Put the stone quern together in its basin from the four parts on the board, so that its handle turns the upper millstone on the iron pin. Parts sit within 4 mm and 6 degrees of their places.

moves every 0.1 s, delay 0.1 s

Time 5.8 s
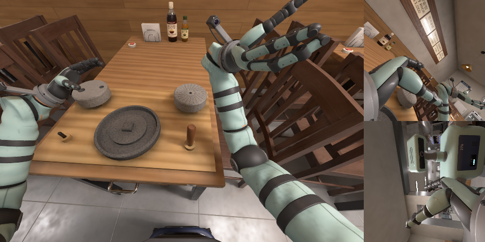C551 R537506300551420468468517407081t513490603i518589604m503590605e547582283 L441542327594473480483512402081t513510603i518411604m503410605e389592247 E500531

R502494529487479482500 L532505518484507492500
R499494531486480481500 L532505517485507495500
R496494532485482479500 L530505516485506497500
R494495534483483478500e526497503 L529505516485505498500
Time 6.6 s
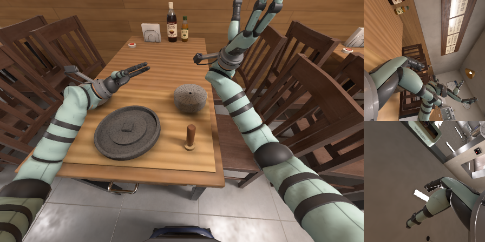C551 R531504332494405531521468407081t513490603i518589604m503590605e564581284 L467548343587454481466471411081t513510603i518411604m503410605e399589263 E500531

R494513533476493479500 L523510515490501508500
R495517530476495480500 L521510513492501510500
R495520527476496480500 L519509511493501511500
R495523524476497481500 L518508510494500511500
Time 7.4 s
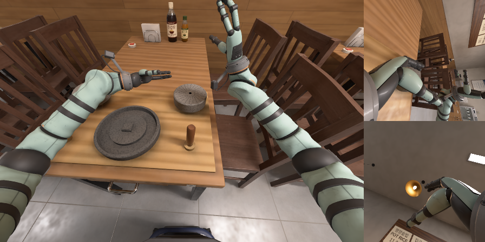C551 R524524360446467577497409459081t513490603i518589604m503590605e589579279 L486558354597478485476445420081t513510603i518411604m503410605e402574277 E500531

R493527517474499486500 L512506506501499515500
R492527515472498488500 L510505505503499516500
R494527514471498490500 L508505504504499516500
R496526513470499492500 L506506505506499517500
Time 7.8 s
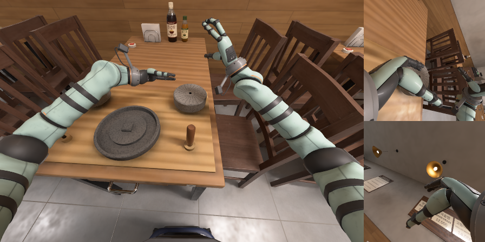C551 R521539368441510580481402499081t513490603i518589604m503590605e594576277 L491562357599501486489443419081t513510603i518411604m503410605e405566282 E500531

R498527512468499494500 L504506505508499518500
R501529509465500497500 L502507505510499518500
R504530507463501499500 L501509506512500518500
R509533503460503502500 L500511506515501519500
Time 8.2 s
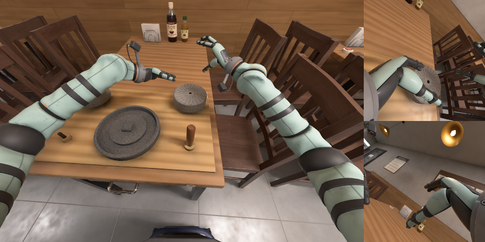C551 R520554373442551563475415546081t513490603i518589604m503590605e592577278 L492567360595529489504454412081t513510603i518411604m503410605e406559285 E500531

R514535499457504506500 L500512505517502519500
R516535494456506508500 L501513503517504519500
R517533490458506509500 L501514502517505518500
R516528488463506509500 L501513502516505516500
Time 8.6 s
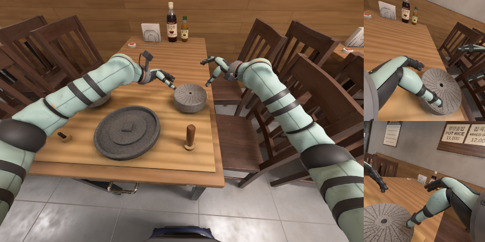C551 R526571371437574525487458590081t513490603i518589604m503590605e592574279 L492574363583556496509479403081t513510603i518411604m503410605e408557286 E500531

R514521487469506508500 L502512501514505513500
R510513489478504506500 L502507500510504509500
R506507492487502503500 L501504499505503505500
R503502496494501501500 L500501498502502502500
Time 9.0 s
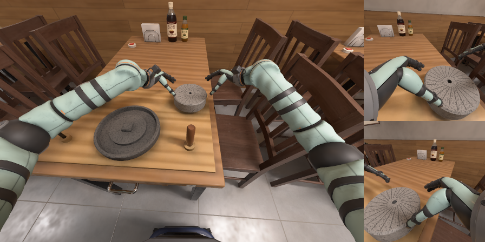C551 R531580366430571500496497600081t513490603i518589604m503590605e595572279 L492580364572570502504499400081t513510603i518411604m503410605e409558287 E500531

L500499499501500501500
hold
hold
hold
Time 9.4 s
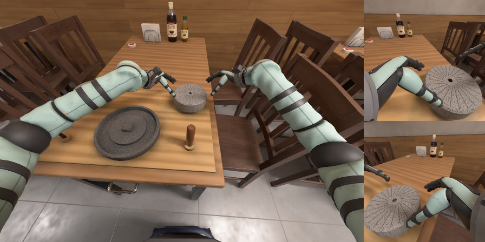C551 R532580365429571498497500600081t513490603i518589604m503590605e595571279 L492580364570571503504500400081t513510603i518411604m503410605e409558287 E500531

L499498498
R499497498
R499496497
hold
hold
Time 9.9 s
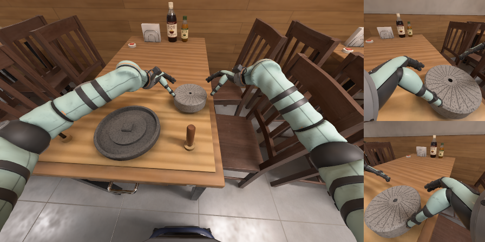C551 R532580365429571498497500600081t513490603i518589604m503590605e596571279 L492580364570571503504500400081t513510603i518411604m503410605e409558287 E500531

R499507499 L500507498
R497516499500499500500 L499516497500499500500
R496523499500498500500 L498522496
R495525499500498500500 L499524495500498499500
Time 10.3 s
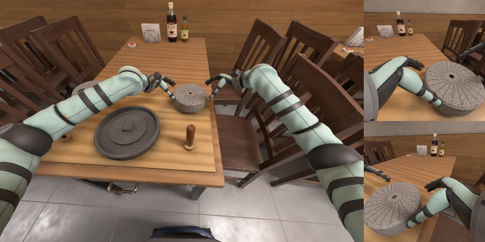C551 R531585365429571497496500600081t513490603i518589604m503590605e595573278 L492585364570571503504500400081t513510603i518411604m503410605e409561286 E500531

R495521499 L501520496
R494513498500499500500 L503513497
R493506498 L505506498
R492502498 L507502499
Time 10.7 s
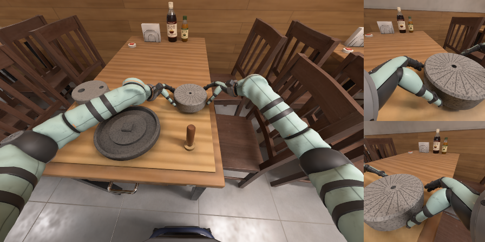C551 R529594365429571495494500600081t513490603i518589604m503590605e592577277 L492594363571570504506500400081t513510603i518411604m503410605e409566284 E500531

R491499498 L508499499
R491499498 L509499499
R492498498 L509498499
R493498498 L508498498t502498501i502503501
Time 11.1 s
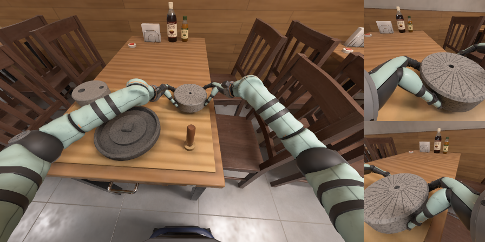C551 R526594365429571495494500600081t510487602i516592603m503590605e591578278 L495594363571570504506500400081t510513602i516408603m503410605e412567285 E500531

R492498497t504503501i502496501 L508499498500500500500i503505502
R491498497t505504502i503495502 L509499498t505496502
R491499498t506505502 L510498498t506494502i503507503
R490499497t508506503i504492503 L511498498t508493503i504508503
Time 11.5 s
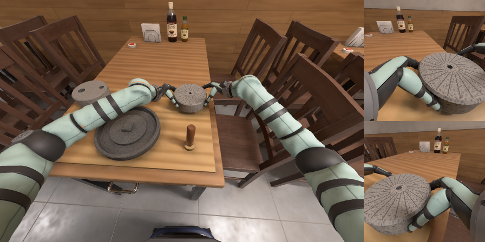C551 R524594365430571496494500600081t508485601i515594602m503590605e590578278 L496594363570571505507500400081t508515601i515406602m503410605e413567286 E500531

R491498497t509508503i504491504 Lt509492503i504510504
Rt511509504i505489504 Lt511490504i505511504
Rt512511505i505488505 Lt512489505i505512505m502501501
Rt513512505i505487505m502498501 Lt513487505i505513505m502502501
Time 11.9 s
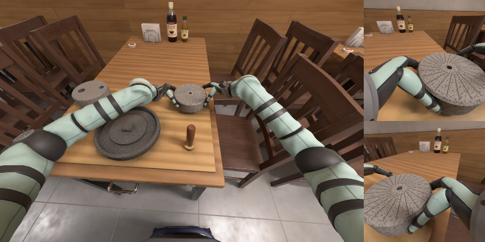C551 R524594365430571496495500600081t507484600i514594602m503591605e590578278 L497594363570571505508500400081t507516600i514406602m502409605e414567286 E500531

Rt514513505i506486505 Lt514486505i506514505
Rt515514505i506485505 Lt515485505i506515505m502502500
R491496497t515516505i506484505 L510497497t516484505i506516505
R491494497t515517505i506483505m501498500 L510494497t516483505i506517505m502502500
R492491497t516518505i506482506 L509491497t517481506i506518506
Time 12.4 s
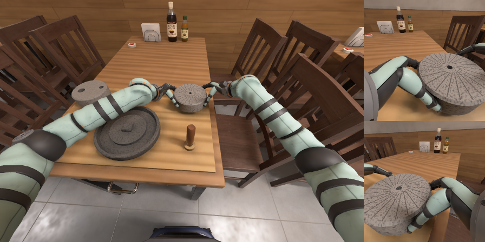C551 R524594365430571496495500600081t509484601i515594602m503590605e590578278 L497594363570571505508500400081t508516601i515407602m503410605e413567286 E500531

R491489496t517519505i506481506 L509489496t518480506i507518506e506493504
R490486494t518520505 L506486494t519479506i507519506m502502501
R487483492t519521506i507480506 L503483492t520477506i507519506
R484480490t519523506i507479506 L500481490t520476506i507520506
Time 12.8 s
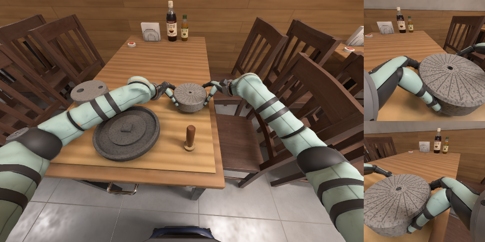C551 R524592364430571496495501600081t509484601i515592603m504589605e590577277 L496592362570571505508500400081t509517600i515408603m504411605e412565285 E500531

R481478488t520524506 L497479488t520475505i507520505
R476478485500500501500t520525506i507479506e491499505 L492478486500502499500t520475505i508520505
R471479481500501501500i508478505 L487479483500503499500t520475505i508521505m500501500
R466481476500502501500t520525505 L481481481500505498500t520474505
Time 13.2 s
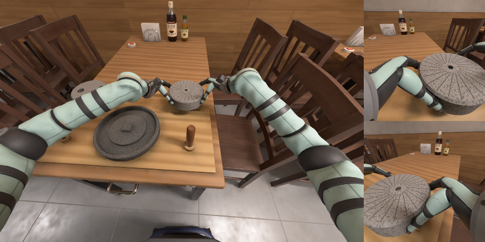C551 R518586360430571497496501600081t510483601i516592603m504589605e591576278 L490586358570572504507500400081t511516601i517408603m505411606e406562283 E500531

R462484473500503501500t521526505i507477505m499500500 L477483479500506498500t520474505i507523506m499501500
R460486471501504501500i506476506m499501500 L476486477500507499500t520472505
R459487470501505502500i506475506 L476487476500507499500t520471505i506524506m499501500
R459488470500505502500t520526505 L476488476500507499500t520470505i506525506
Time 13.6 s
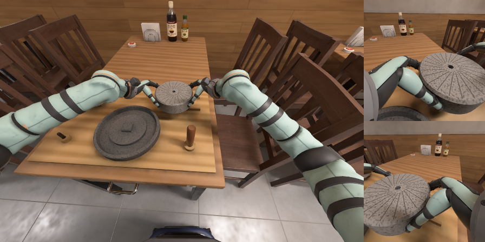C551 R506582350430572502503500600081t511484601i518592603m503589605e589577279 L477582350570571499499500400081t512515601i518407603m504411605e394557276 E500531

R458490470500505501500t520529505 L476489477500508499500i506526506m499500500
R458491470500505501500t520531506i505476505 L476491477500508498500t520469505m500499500
R458492470500505501500t521532506 L476492477500507498500t520469505i506527506
R458493470500505502500t521533506 L476493476500507499500
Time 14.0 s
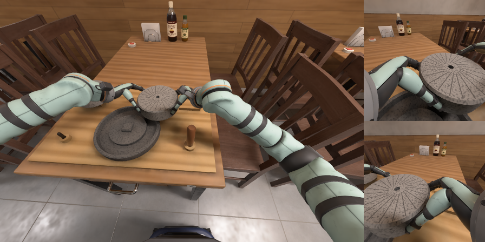C551 R491580339431572508512500599081t511482600i518590604m503590605e581580280 L462580342570571493490500400081t512516601i517408603m503411605e383553265 E500531

R458494470500505502500i505476505 L477494476500508499500
R459495470500505501500 L478495476500508499500i506528506
R460496472500505501500 L480496477500507499500
R463497475500504501500i505475505 L482497479500507499500i506529506
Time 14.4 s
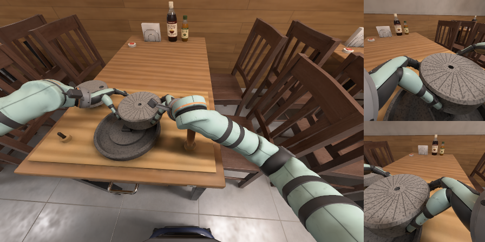C551 R477580328431571515521500598081t511482600i518590604m503590605e568584281 L448580334569571487481500402081t512516601i517408603m504410605e375550254 E500531

R467497478500503501500t522533506 L486497481500506499500
R472496481500503501500 L491496483500505500500
R476495484500503501500i505475505 L495496485500505500500i506529506
R480496488i505474505 L498496487500504499500t521468505i506530506
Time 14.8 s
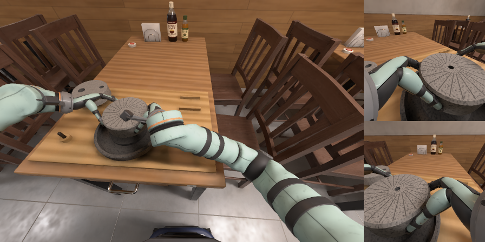C551 R466581320432571519527500596081t511482600i518590604m503590605e555587280 L438581328568571483475500403081t512516601i517409603m504410605e371549246 E500531

R484496491500501501500t523533505e485495501 L502496489499503499500
R489495494 L506495492
Li506530505
Ri506474505 Lt521468505i506531505
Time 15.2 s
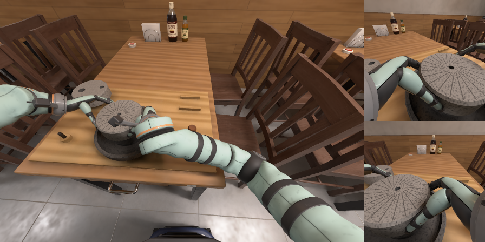C551 R463581318433571520529500596081t512482600i517590604m503590605e551587279 L435581326568571481473499404081t512517601i517409604m504410605e370548243 E500531

Ri506473505 L511495494501502499500
hold
hold
R494498500501500500500 L512497495
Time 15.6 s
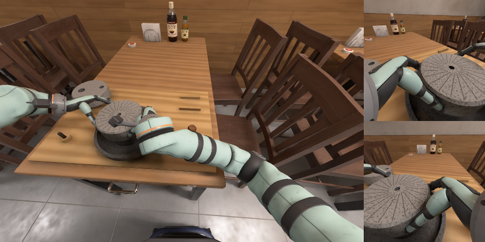C551 R463581318433571520529500596081t512482600i517590604m503590605e550587279 L435581326568571481473500404081t513518600i517411604m504410605e370549243 E500531

R495501500502500500500i506473505 L514501496501502499500
R495505500 L514505496
R494507500501500501500 L513508495501502499500i506530504
R493507499 L512508494t520466506
